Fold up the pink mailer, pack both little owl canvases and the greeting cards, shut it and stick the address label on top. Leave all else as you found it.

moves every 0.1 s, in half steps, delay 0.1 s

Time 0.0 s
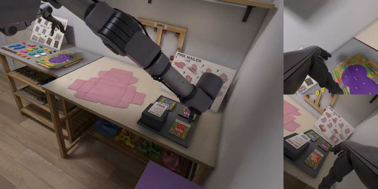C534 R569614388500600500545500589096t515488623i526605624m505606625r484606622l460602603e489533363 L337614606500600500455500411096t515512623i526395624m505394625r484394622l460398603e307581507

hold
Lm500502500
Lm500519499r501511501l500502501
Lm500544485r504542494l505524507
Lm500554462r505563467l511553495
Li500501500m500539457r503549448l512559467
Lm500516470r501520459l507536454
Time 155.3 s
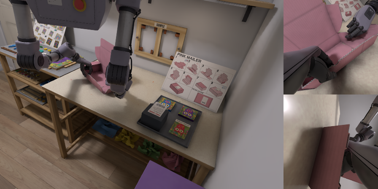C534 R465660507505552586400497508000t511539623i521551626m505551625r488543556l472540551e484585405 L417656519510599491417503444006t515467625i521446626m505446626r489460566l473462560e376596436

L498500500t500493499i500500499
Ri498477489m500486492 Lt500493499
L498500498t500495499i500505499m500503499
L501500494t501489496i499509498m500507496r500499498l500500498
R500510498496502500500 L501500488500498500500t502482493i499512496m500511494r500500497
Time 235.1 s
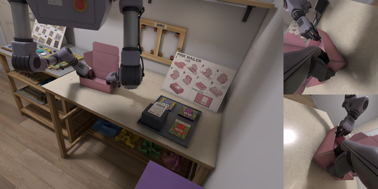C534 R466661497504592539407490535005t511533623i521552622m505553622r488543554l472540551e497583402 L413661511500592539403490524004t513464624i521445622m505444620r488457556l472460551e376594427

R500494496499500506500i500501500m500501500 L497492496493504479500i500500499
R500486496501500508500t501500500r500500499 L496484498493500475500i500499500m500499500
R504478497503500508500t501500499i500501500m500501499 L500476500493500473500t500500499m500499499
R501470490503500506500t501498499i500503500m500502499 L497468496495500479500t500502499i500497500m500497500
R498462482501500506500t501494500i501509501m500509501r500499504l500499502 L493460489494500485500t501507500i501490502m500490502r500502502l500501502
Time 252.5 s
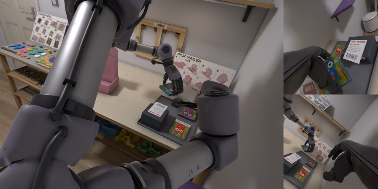C534 R557577354520586546534450579047t515515624i523577625m505578625r489540566l473538559e479547263 L556629457510599505442502581096t515510623i525399625m505399625r484399621l462406607e463574491

L498496486500466496500
L500496488500470498500
L499498490500476498500
L501498494500488498500
L498498498500496500500
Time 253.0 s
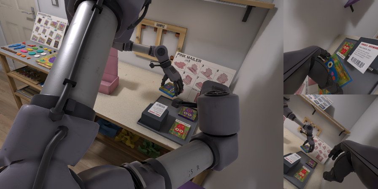C534 R557577354520586546534450579047t515515624i523577625m505578625r489540566l473538559e479547263 L556629455511599508427503568096t515510623i525399625m505399625r484399621l462406607e458574489

hold
hold
B499500501
B494501506
B484503516
B471506528
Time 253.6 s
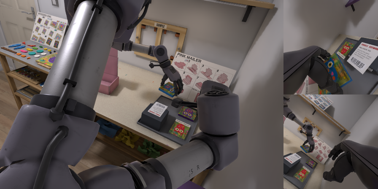C534 R556576355519586547533450580047t515515624i523577625m505578625r489540566l473538559e478547264 L554628455511599508426503567096t515510623i525399625m505399625r484399621l462406607e453574489

B460508539
B450508548
B443509556
Lt501463502i499522502r500507501 B437510562
B435510564
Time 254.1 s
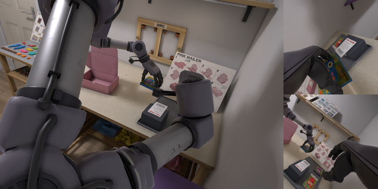C534 R536577370511586549520450584047t515515624i523577625m505578625r489540566l473538559e474547267 L516629469509599509416502554096t515510623i525399625m505399625r484399621l462406607e409574484

B433510565
B435509563
B439509559
B447508552
B455508545
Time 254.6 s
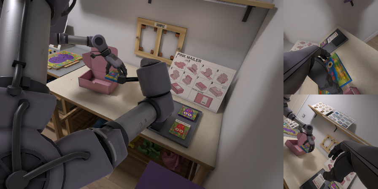C534 R505577384500587550500450587047t515515624i523577625m505578625r489540566l473538559e468547271 L464629476507599511406503534095t515510623i525400625m505399625r484399621l462406607e357574468

B464506536
B476504524
B488502512
hold
Lt501463503i499522503m500511500r500508501
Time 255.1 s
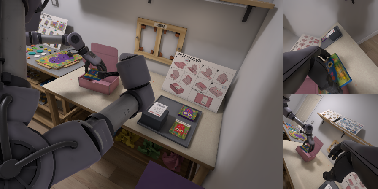C534 R491577388495586550492450586047t515515624i523577625m505578625r489540566l473538559e466547271 L442629476506599512403503524095t515510623i525400625m505399625r484399621l462406607e340574459

hold
L500500500
Li499522502r500507501
Li499521502m500510500r500507501
Lt502462503i499521502r500507501
Li499521502r500507501
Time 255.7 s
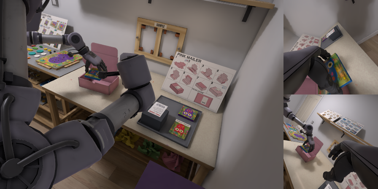C534 R492577388495586550492450586047t515515624i523577625m505578625r489540566l473538559e467547271 L442629476506599512403502524096t514511623i525400625m505400625r484400621l462406607e340574459

Li499521503r500507501
Li499521503r500507501
L500500504i499521503r500507501
L498502520i499521502r500507501
L495504538t503463503i499521502r499507501
L492506551i499521502r499507501
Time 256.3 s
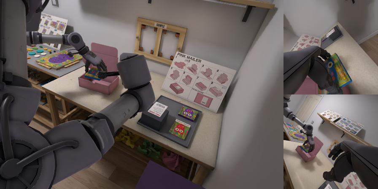C534 R492577388495586550492450586047t515515624i523577625m505578625r489540566l473538559e466547271 L442629479505599512403502524096t514511623i525400625m505400625r484400621l462406607e340573462

L491506555i499521502r499507501
L492506549i499521503r499507501
L496504536i499521503r499507501
L498502518i499521503r499507501
Li499521502r499507501
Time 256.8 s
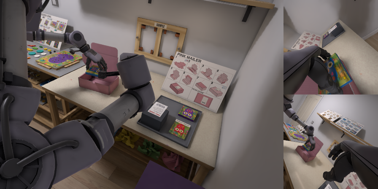C534 R492577388495586550492450586047t515515624i523577625m505578625r489540566l473538559e466547271 L440630490506599512403503524096t515511623i525400625m505400625r484400622l462406607e340570469

Li499521502r499507501
L500500500i499521502r499507501
L501504504i499521503r499507501
L508518515i499521503r499507501
L515532526i499521503r499507501
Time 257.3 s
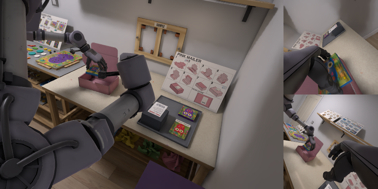C534 R491577388495586550492450586047t515515624i523577625m505578625r489540566l473538559e467547271 L440631491506599512403502524096t515511623i525400625m505400625r484400622l462406607e342571468

L520548537t501463503i499521502r499507501
L519564541i499521502r499507501
L514578532i500521502r499507501
L508584519i500521503r499507501
L503582508i500520503r499507501
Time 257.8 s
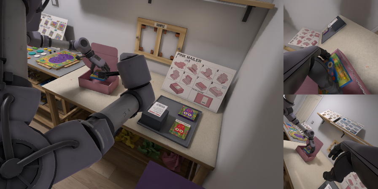C534 R492577388495586550492450586047t515515624i523577625m505578625r489540566l473538559e467547271 L444649500506599511403503525096t515511623i525400625m505400625r484400622l462406607e354578465

L500574502i500521503r499507501
L500560500i500521502r499507501
L500546500i500521502r499507501
L500530500i500521502r499507501
L500516500i500520503r499508501
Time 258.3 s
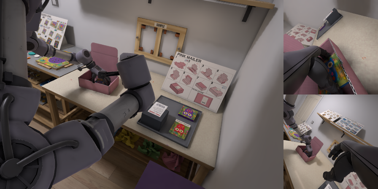C534 R492577388495586550492450586047t515515624i523577625m505578625r489540566l473538559e467547271 L444664500506599512403503524096t515511623i525400625m505400625r484400622l462406607e363582461

L500506500i500520503r499508501
Li500521503r499507501
Li500521502r499507501
Li500521502r499508501
Lt501476503i500513502m500507500r499505501
Lt500494501i500503501m500502500r500501500
Lt500501500i500499500m500499500r500499500
Ll500499500
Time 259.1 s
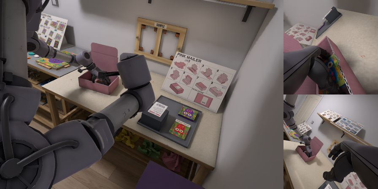C534 R492577388495586550492450586047t515515624i523577625m505578625r489540566l473538559e466547271 L445665500506599512403502524096t515512623i526399625m505399625r484399621l462406607e363582461

Li500500501m500499500r500499500l500500501
Lt500499500i500499500m500499500r500499500l500499500
Lt500502499i500497499m500496500r500496500l499496498
Lt501504498i501494497m500493498r499493499l499494497
Lt501505498i501493497m500493498r499493498l499494497
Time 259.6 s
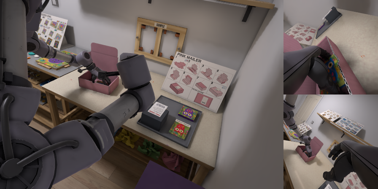C534 R492577388495586550492450586047t515515624i523577625m505578625r489540566l473538559e467547271 L444665500506599512403502524096t515516621i526394624m505394625r484394621l461403606e363582461

Lt500502499i500496498l499493496
Lt500499500
Lm500499500
hold
hold
L498480500t500502499i500498499m500498499r500498499
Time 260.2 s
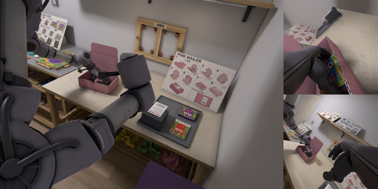C534 R492577388495586550492450586047t515515624i523577625m505578625r489540566l473538559e467547271 L444665500506599512403502524096t515516621i526391622m505390623r483390620l461399604e363582461

L498458500
L498434498
L499418494
L495410489
L490410481
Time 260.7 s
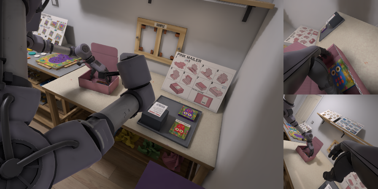C534 R492577388495586550492450586047t515515624i523577625m505578625r489540566l473538559e467547271 L444645499505599513403502524096t515518620i527389621m505388622r483388619l461399604e352577465

L486418464
L482428447
L488446432
L498462423
L505476424
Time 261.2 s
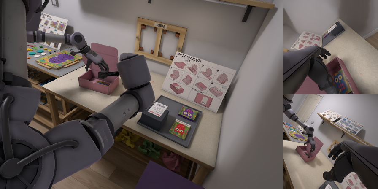C534 R492577388495586550492450586047t515515624i523577625m505578625r489540566l473538559e466547271 L441630482506599513403502524096t515518620i527389621m505388622r483388619l461399604e341572465

L508486438
L504494466
hold
hold
hold
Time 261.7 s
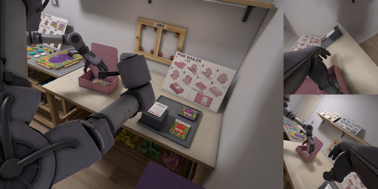C534 R492577388495586550492450586047t515515624i523577625m505578625r489540566l473538559e467547271 L442628476506599512403502524096t515518620i527389621m505388622r483388619l460399604e340574459

hold
B505499494
B514496484
B525493472
B535490461
B544488451
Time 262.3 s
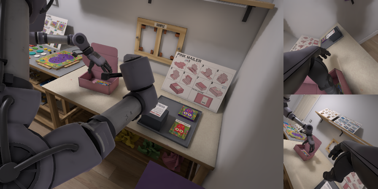C534 R501577384499586550499450586047t515515624i523577625m505578625r489540566l473538559e467547270 L458629476506599512405502531096t515518620i527389621m505388622r483388619l460399604e355574467

B551485442
B557483435
B562481429
L502500498 B566480424
B567479423
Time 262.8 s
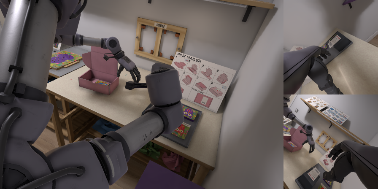C534 R526577371509586550517450585047t515515624i523577625m505578625r489540566l473538559e470547265 L504628469509599510414502551096t515518620i527389621m505388622r483388619l460398603e407574483

B567479423
B564480427
B559481431
B555483436
B549486444
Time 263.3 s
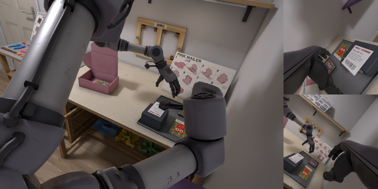C534 R554577345522586545539450577047t515515624i523577625m505578625r489540566l473538559e470547259 L558628446511599507431502572096t515518620i527389621m505388622r483388619l460398603e467574485

B542488452
B531491464
B522494474
B512497486
Ll499498498
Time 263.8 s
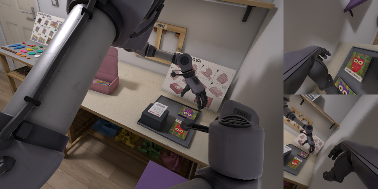C534 R565576329529586542549450571047t515515624i523577625m505578625r489540566l473538559e470547256 L584628428512599506442502581096t515518620i527389621m505388622r483388619l460398603e495574481

hold
hold
Ll499497498
hold
hold
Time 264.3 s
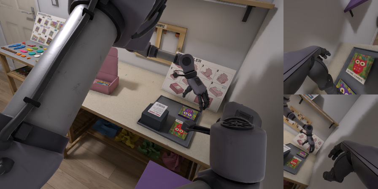C534 R564577329529586541550450571047t515515624i523577625m505578625r489540566l473538559e470547256 L583629428512599506442502581096t515518620i527389621m505388622r483388619l460398603e495574481

L501502506500508500500
L503502510500516502500
L504502519500524502500
L505504521500530502500
L507504525500534502500
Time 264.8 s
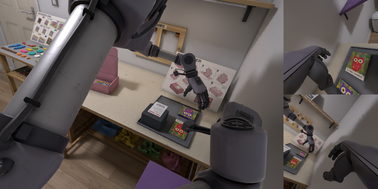C534 R565577329529586541550450571047t515515624i523577625m505578625r489540566l473538559e470547256 L584629431511599504456502590096t515518620i527389621m505388622r483388619l460398603e498573483

L507504525500536502500
L505504525500536502500
L505506525500536504500
L507506523500534504500
L507504523500534502500
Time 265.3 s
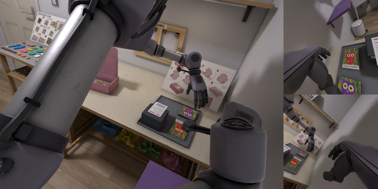C534 R565577329529586541550450571047t515515624i523577625m505578625r489540566l473538559e470547256 L586630437510600499487502599096t515518620i527389621m505388622r483388619l460398603e507573485

L505504525502536502500
L505504525502536502500
L507504525501536504500
L507506525500536504500
L507506523500534504500
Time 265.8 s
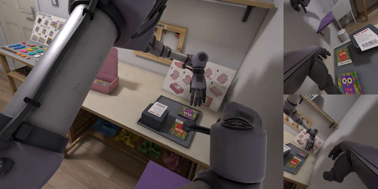C534 R565577329529586541550450571047t515515624i523577625m505578625r489540566l473538559e470547256 L587632444507600496520502598096t515518620i527389621m505388622r483388619l460397603e516573483

L505506523502534502500
L505504521502532502500
L505504521502528502500
L504502517500524502500
L502502512500518502500
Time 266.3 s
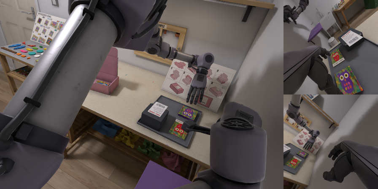C534 R565577329529586541550450571047t515515624i523577625m505578625r489540566l473538559e470547256 L588633449504600495546503589096t515518620i527389621m505388622r483388619l460397603e525574481

hold
hold
L500500500
hold
L502504500
L502522500
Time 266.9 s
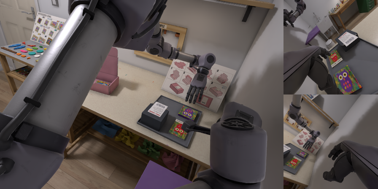C534 R565577329529586541550450571047t515515624i523577625m505578625r489540566l473538559e470547256 L588633450503600495549503587096t515518620i527389621m505388622r483388619l460397603e526574480

L504544500
L504566500
L506584501
L506588501
L504584500
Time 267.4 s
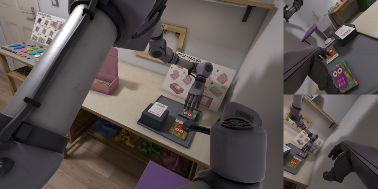C534 R565577329529586541550450571047t515515624i523577625m505578625r489540566l473538559e470547256 L590653450503600494549504587096t515518620i527389621m505388622r483388619l460397603e531576473

L500570500
L500554500
L500538500
L500524500
hold
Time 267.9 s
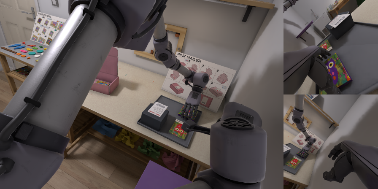C534 R565577329529586541550450571047t515515624i523577625m505578625r489540566l473538559e470547256 L590664450503600494549503587096t515518620i527389621m505388622r483388619l460397603e537577467

hold
L500500500
hold
Lt500498501i500502501m500502501r500502501l501502501
Lt500495503i499505503m500506503r501506503l501505503
Lt500492504i499508504m500509503r501509503l501505502
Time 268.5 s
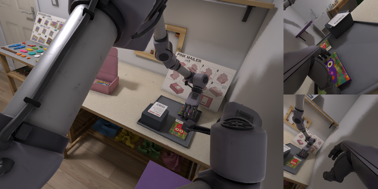C534 R565577329529586541550450571047t515515624i523577625m505578625r489540566l473538559e470547256 L590665450503600495549503587096t515517621i526390622m505390624r484390620l461401605e537577467

Lt500490503i499510503m500511501r501510502l501505502
Lt500488502i499511502m500511500r501510501l500502501
Lt500494502i500501500m500500501r500503500l500498499
Lt500479504i500504501m500502501r500502500
Lt501463504i499512503m500506501r500504501
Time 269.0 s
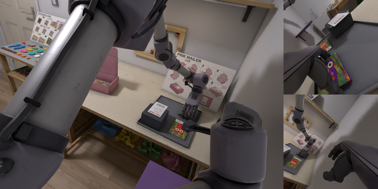C534 R565577329529586541550450571047t515515624i523577625m505578625r489540566l473538559e470547256 L590665450503600495549503587096t515511623i526397625m505397626r484398621l462405607e537577467

Lt501460503i499517504m500510501r500507501
Lt501458502i498523504m500516500
Li498524504m500517500l500499500
Li498524504m500516500l500501500
L500502500500500500500i498523504r500508502
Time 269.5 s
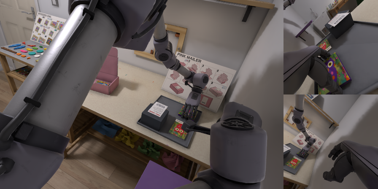C534 R565577329529586541550450571047t515515624i523577625m505578625r489540566l473538559e470547256 L590664450503600495549502587096t515509624i526397625m505398626r484397621l462406607e537577467

L500498500
L500480500
L502456500
L502428502
L500412500
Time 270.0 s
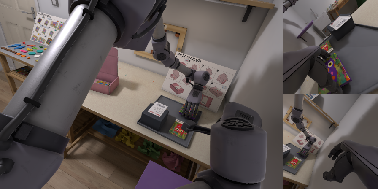C534 R565577329528586541550450571047t515515624i523577625m505578625r489540566l473538559e470547256 L590656450504600496549502587096t514509624i526397625m505398626r484397622l462407607e533577471

L498400498500498500500
L499402496498494500500
L497418490498484500500
L494438483500474500500t503458502i499522504r500507501l500499500
L493466475498466500500
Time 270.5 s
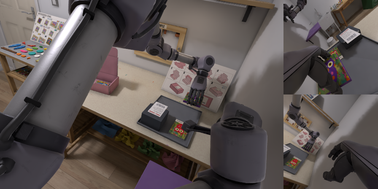C534 R565577329528586542549450571047t515515624i523577625m505578625r489540566l473538559e470547256 L589633448505600497536501593096t515509624i526397625m505398626r484397622l462406607e524574480

L491486473498464498500
L493494475498464498500
L493496477498464498500
L493494475498464498500
L491496475500464496500
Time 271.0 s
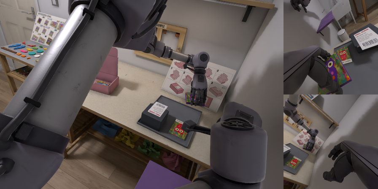C534 R565577329528586541550450571047t515515624i523577625m505578625r489540566l473538559e470547256 L587631441508600498504502600096t515509624i526397625m505398626r484397621l462406607e514573483

L493496475500464496500
L493496475499466496500
L493494475498464498500
L491496475500464498500
L493496475500466496500
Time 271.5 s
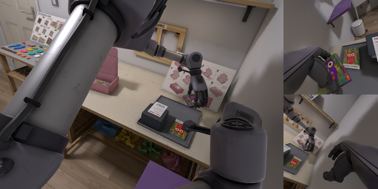C534 R565577329529586541550450571047t515515624i523577625m505578625r489540566l473538559e470547256 L586630435510599501474501597096t515509624i526397625m505398626r484397621l462406607e504573484

L493494475500464496500t503459502i499523504r500508502
L493494475499464496500
L493494477498468498500
L493496479500472498500i499523504r500506501
L496496483500478498500
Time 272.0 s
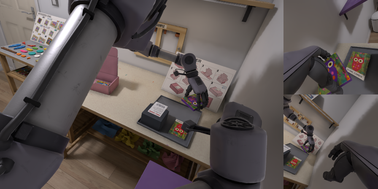C534 R565577329529586541550450571047t515515624i523577625m505578625r489540566l473538559e470547256 L584629429512599505445502583096t516509624i526397625m505398626r484398622l462406607e496574482

L499498490500486498500
L500498496
hold
hold
hold
hold
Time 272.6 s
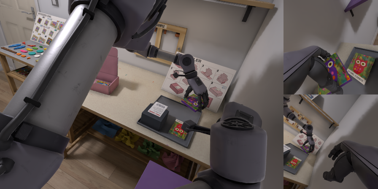C534 R565577329529586541550450571047t515515624i523577625m505578625r489540566l473538559e470547256 L584628428512599506441502581096t516509624i526397625m505398626r484398622l462406607e495574481

L498500502
Lt501459502i499522504r500507501
hold
Li499522504r500507501
Li499522504r500507501
Li499522504r500507501
Li499522504r500507501 B497501503
Li499522504r500507501 B490502511
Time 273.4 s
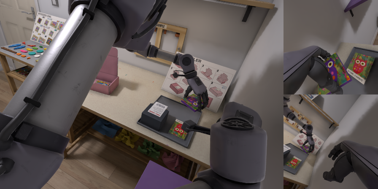C534 R565577329529586541549450571047t515515624i523577625m505578625r489540566l473538559e470547256 L583628428512599506441503581096t515509624i526397625m505398626r484398622l462406607e494574481

Li499522504r500507502 B480504522
Li499522504r500508502 B469506533
Li499522504r499507502 B459508545
L496502501i499522504r499506501 B451510554
Li499522504r499506501 B444510561
